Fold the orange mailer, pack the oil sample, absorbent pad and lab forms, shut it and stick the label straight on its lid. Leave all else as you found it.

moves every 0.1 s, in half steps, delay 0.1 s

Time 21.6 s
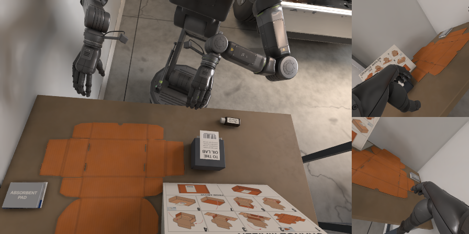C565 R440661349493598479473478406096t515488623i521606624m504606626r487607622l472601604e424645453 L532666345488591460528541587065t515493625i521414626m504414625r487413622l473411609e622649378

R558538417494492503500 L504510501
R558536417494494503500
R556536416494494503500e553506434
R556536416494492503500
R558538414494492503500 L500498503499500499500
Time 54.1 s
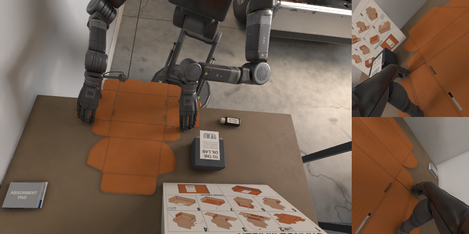C565 R430691342477597507487505401096t515488623i521606624m504607626r487607622l472604602e432647440 L526690339507600505500495600096t515512623i521395625m505393626r487393621l472395602e599656376

Rm501501500
Lm500501500
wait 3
Ri500497501m501500499
Ri500496501 Lm499500500
Ri500495501
Ri500494502m499500500
Ri501493502
Ri501492502
Ri501492502
Ri501492502
Ri501492502
Ri501492502 Lm500500499
hold
Ri500493501
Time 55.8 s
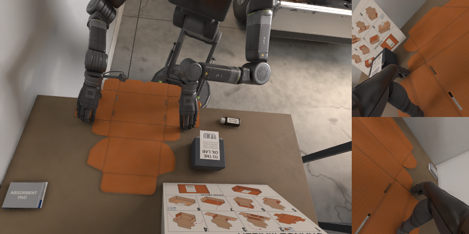C565 R430690342477597507487504401096t515487623i520597626m504607625r487607622l472604602e432647440 L526690339507600505500495600096t515512623i521395625m504394625r487393621l472395602e599656376

Ri500493501 Lm500499500
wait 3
Li500498499
Ri501494501
Li501497499
hold
hold
Li500499500
Li500501500
R499498504 L500492500t500491502i499504502m500505501r500504500l500502501
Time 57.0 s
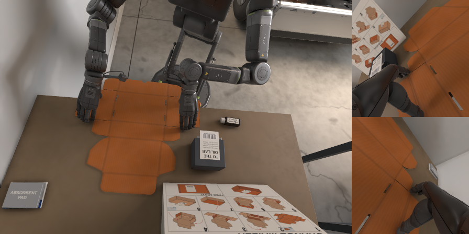C565 R430690342477597507487504401096t515487623i521597626m504607625r487607622l472604602e432647440 L526690339507600505500495600096t515512623i521393624m504393625r487393621l472395602e599656376

R497478500 L501472499t500486502i500509502m500510501r500509500l500506504
R500454500503498500500 L501448501497500500500t500484501i500514501m500513500r500512500l500508504
R521432506501494496500i500503500 L498434520490502502500t500488500m500511500r500512500l500507504
R547434517500486492500i500510498 L493436543483504503500t500497500m500511500r500512500l500508503
R574458517498478485500i500512497 L488456560473508505500t500497500i500501499m500505500r500505500l500505502
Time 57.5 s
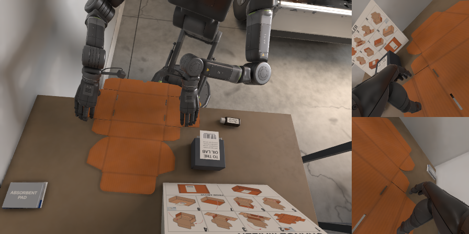C565 R431683342478597508489505401096t515487623i521593627m504607625r487607622l472604602e431645439 L525682339507600503501497600074t515496625i521408626m504406625r487405622l473405607e598654375

R590482512498472479500i500509498 L485478566466510507500i500505500m500505500r500504500l500503501
R598498509499468477500i500505499 L483494569463510507500t500493500i500503501m500499500r500502500l500503501
R601500509499466477500 L484496570463510507500t501483499i500508501m500502500e498516511
R601502509498466476500 L483496569462510508500t500498500i500501500e490514510
R598500509499468475500 L484496567462510508500t500492499i500507499m500505499e488514510
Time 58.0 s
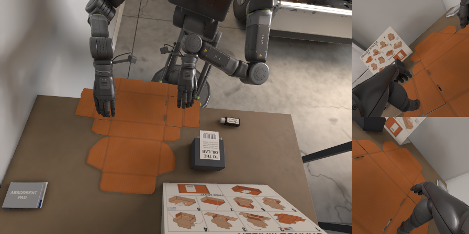C565 R453678345492600503513504401096t515488623i521606624m504607625r487607622l472604602e432647441 L521676354501597475508525597061t515488625i521413626m504412625r487413622l473411609e598657377

R595502509499470477500 L484496567463510507500t499509500i500499499m500501500e482526522
R588504508499472480500 L484496567463510507500e483540536
R570518507498478485500 L484498567463510507500e485552549
R545534504500486489500 L485498566463510507500t500504500e489554556
R521546503 L483500566462510508500e489548556
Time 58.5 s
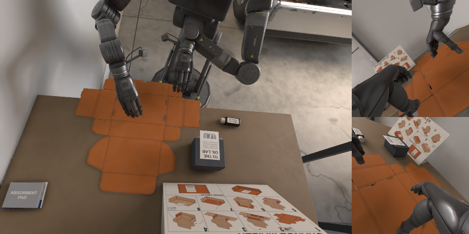C565 R475680347509600502538498407096t515488623i521605624m504607625r487607622l472604602e437652439 L517675369492584446513555583062t515491624i521415625m504414625r487413622l472411609e594665384

R509544503500498497500 L480504563462508508500e489544556
R501528501 L474514558462506508500e490544561
R501510501 L465524552462504508500e488546571
L455538546459502509500e483544577
L449548540459500509500e475540580
